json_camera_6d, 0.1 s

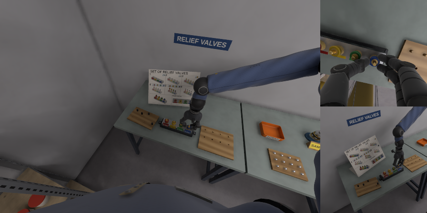R 205 140 844, 0 63 77, 99 12 -10, 19, tips 0 -21 176, 15 20 178, -15 20 177. Base. Camera 819, 0 -64 -77
{"arm": {"position": [0.205, 0.140, 0.844], "rotation": [0.152, -0.764, 0.627, 0.988, 0.118, -0.097], "gripper": 0.019, "thumb": [0.000, -0.021, 0.176], "index": [0.015, 0.020, 0.178], "middle": [-0.015, 0.020, 0.177]}, "base": [0.000, 0.000, 0.000]}

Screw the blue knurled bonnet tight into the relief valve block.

{"arm": {"position": [0.207, 0.141, 0.844], "rotation": [0.548, -0.647, 0.529, 0.836, 0.423, -0.349], "gripper": 0.005, "thumb": [0.000, -0.011, 0.173], "index": [0.015, 0.012, 0.175], "middle": [-0.015, 0.014, 0.176]}, "base": [0.000, 0.000, 0.000]}
